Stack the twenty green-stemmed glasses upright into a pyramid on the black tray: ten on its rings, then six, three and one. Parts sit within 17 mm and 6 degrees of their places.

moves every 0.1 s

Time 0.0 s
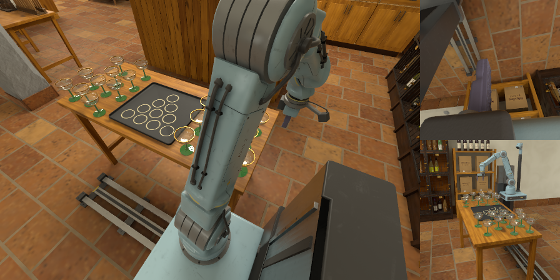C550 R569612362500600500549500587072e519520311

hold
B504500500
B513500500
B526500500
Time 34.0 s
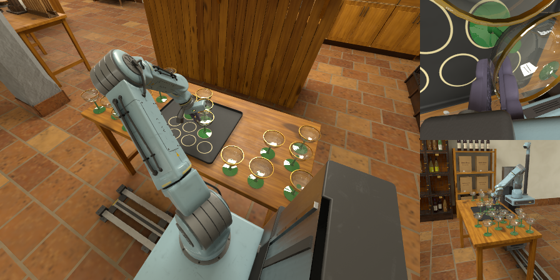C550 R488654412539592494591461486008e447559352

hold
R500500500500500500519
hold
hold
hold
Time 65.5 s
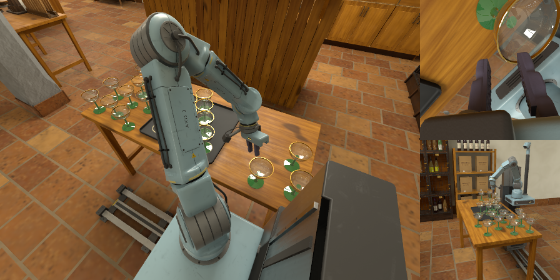C550 R544641356521592467548461421027e477540350

R502510497
R504520494
R506525492
R506526490
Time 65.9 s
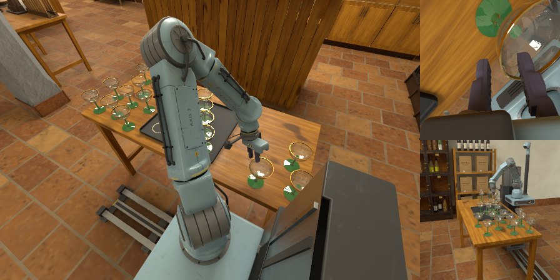C550 R546649354520592466548461421027e480543354

R507521491
R506514491
R503507494
hold
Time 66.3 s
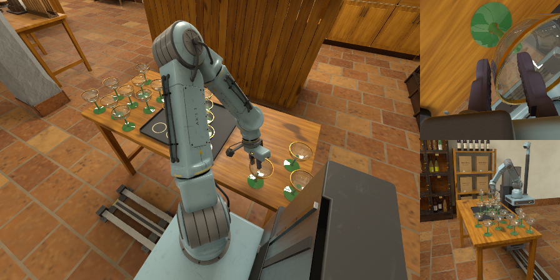C550 R548655350520592467548461421027e485546358

hold
R500500500
hold
R500501500
R499501500
hold
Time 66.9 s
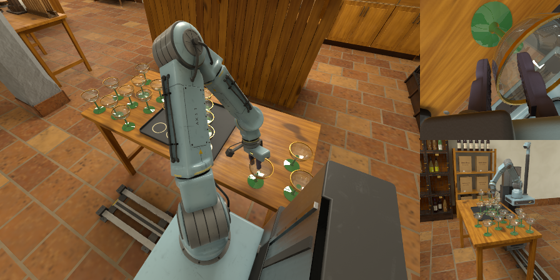C550 R548656350520592467548461421027e485546358

hold
hold
R500500500500500500473
hold
hold
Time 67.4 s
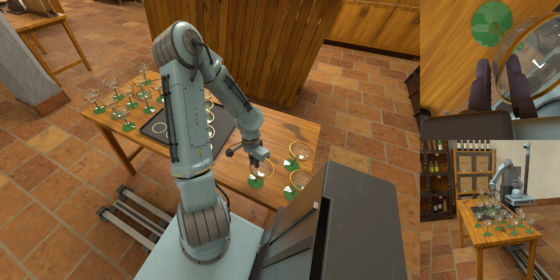C550 R548656350520592467548461421010e485546358

hold
R500501500
hold
R497495501
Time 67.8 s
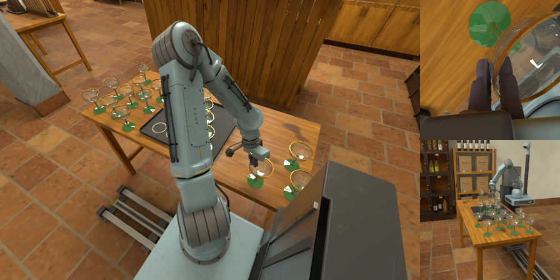C550 R548656350521592466548460422008e485546359

R493486503
R483478507500498500500
R470475512500496500500
R460477515500494500500
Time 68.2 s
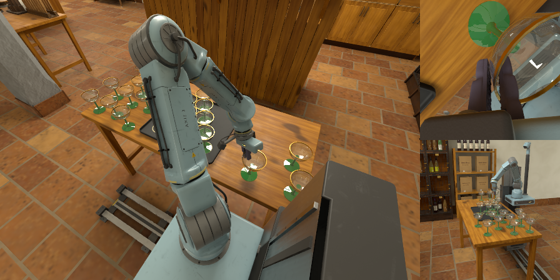C550 R540647353521592467550461423008e476541350

R456482516500493500500
R455487517499493500500
R453489516499492500500e466498475
R452491515500492500500e468499475
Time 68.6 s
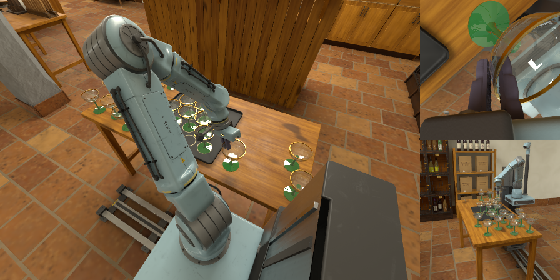C550 R520641361525592470558460429008e460538338

R452492513500492500500e473499475
R453494512500492500500e477500476
R451495512500491500500e478502478
R452496514499491500500e479504482
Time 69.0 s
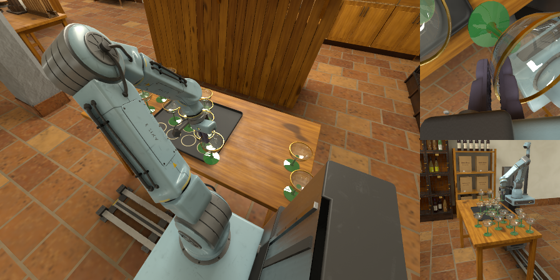C550 R499638366529592473567461437008e449538328

R452498516499492500500
R454500520500492500500
R458502525500492500500
R465505532500492500500
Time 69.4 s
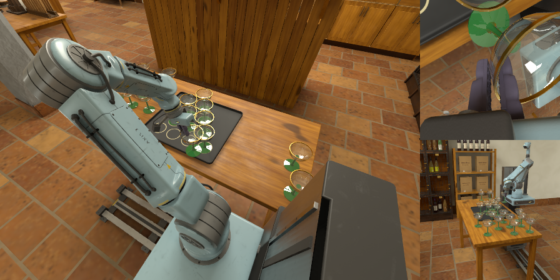C550 R478638375533592477574460446008e440542324

R473507539500493500500
R482509545500493500500
R489512549500493500500
R495514544500495500500
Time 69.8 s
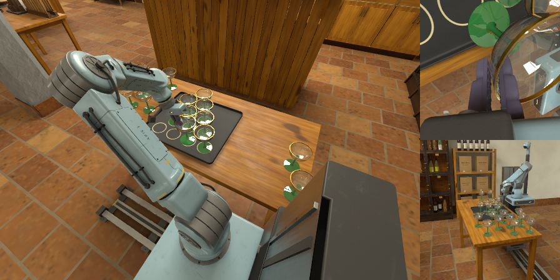C550 R469642396536591480580459455008e437552335

R500514534
R502511521
R502505509
hold
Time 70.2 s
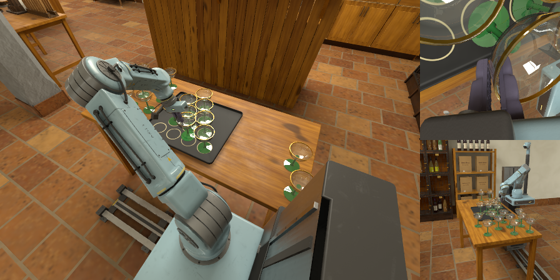C550 R469646403535591480580460456008e437559343

hold
hold
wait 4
R500506499
R499512498
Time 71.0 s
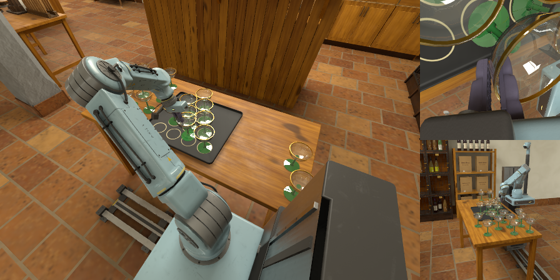C550 R469647403535592481580460456008e437559344

R499515498
R499515498499500500500
R500513499e495510504
R500509500
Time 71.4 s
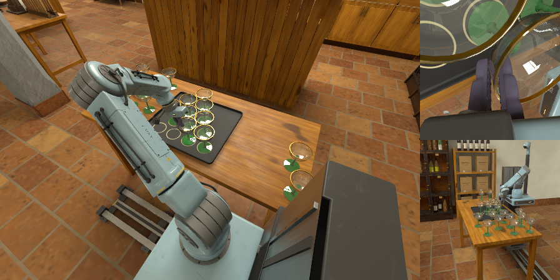C550 R469654403535591480580459456008e435563345

R499504500
hold
hold
R500500500500500500518
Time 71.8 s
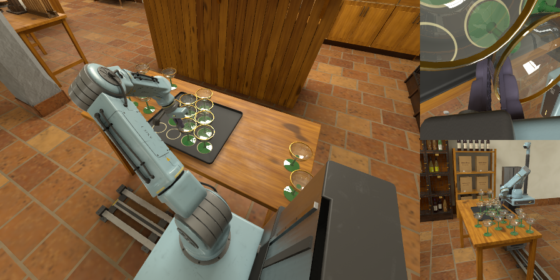C550 R469655403535591480580459456008e435564346

hold
hold
hold
R499498501
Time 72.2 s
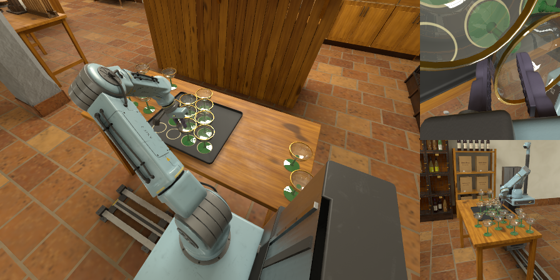C550 R468655403535591480580459456026e435564346

R494489504
R488479506
R488471506
R493468504
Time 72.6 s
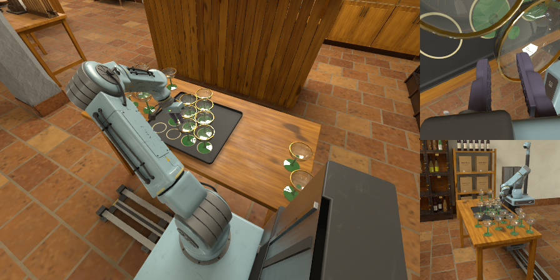C550 R465649404536591480580459456026e436561344

R509472495500501500500
R524480486500502500500
R537487478500503500500
R544492475500504500500
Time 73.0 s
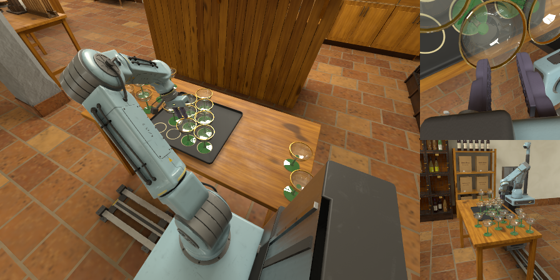C550 R471638401535591479579459454026e440552339

R546495473500504500500e515482492
R546497473500504500500e515484494
R546498473500504500500e517485497
R548499473500505500500e519486499
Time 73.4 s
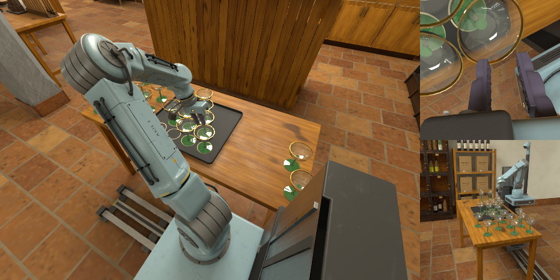C550 R494636388533592477576460449026e448544337

R547500473500505500500e519487500
R546500473500504500500
R545501473500504500500
R546502473500505500500
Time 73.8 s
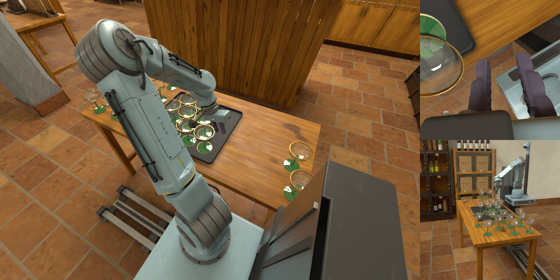C550 R514636376531592475573460444026e457539338

R547502473500505500500
R547502474500504500500
R546501474501505499500
R546501473501505499500
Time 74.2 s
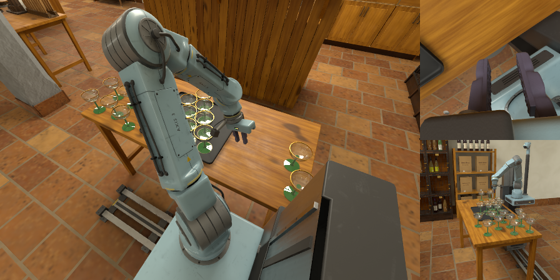C550 R535637364529592474568461438026e470536341

R546502473500504500500
R546502474500504500500
R546502474500504500500
R545502474500504499500
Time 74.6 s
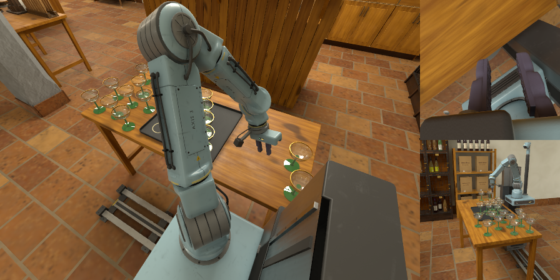C550 R553637353527592472565461434026e486534345

R546503474500504499500
R544505475500503500500
R537507480500502500500
R526508486
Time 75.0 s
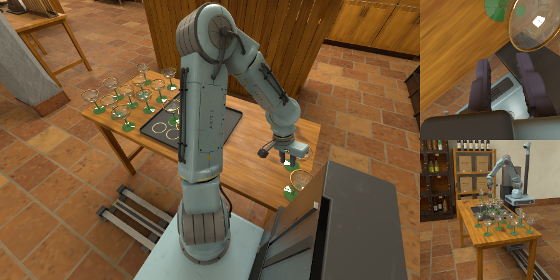C550 R572639342525592471561461431026e503535348

R514505492500501499500
hold
hold
hold
